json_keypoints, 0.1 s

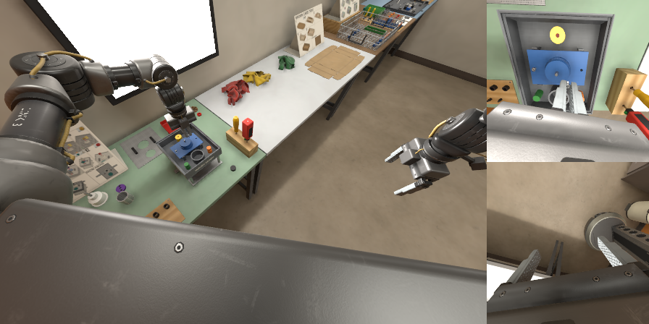R 419 -440 1128, 0 0 -100, -100 6 0, 110. L 573 335 1025, -1 0 -100, 67 -74 0, 8. Base. Camera 118 10 1596, 51 7 -86, 15 -99 0
{"right": {"points": [419.9, -439.6, 1247.6, 484.3, -444.0, 1127.4, 354.6, -435.7, 1127.8]}, "left": {"points": [573.4, 335.2, 1145.0, 581.9, 324.8, 1024.9, 563.4, 345.2, 1025.0]}, "base": [0.0, 0.0, 0.000]}

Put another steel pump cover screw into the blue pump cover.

{"right": {"points": [420.0, -439.8, 1247.5, 484.3, -444.1, 1127.3, 354.6, -435.8, 1127.8]}, "left": {"points": [602.1, 324.9, 1128.8, 609.2, 317.6, 1008.8, 595.7, 332.4, 1008.8]}, "base": [0.0, 0.1, 0.000]}
